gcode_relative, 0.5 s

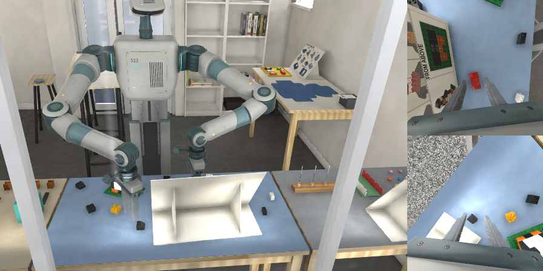R 684 -78 85, 0 0 -100, -86 -51 0, 52. L 516 191 57, -1 -1 -100, -100 -5 1, 52. Base. Camera 1714 17 934, -88 15 -45, 15 99 3

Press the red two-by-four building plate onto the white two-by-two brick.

T2 G91 G1 X1.7 Y5.9 Z-8.4 A0.0 B0.1 C1.7 S51.9
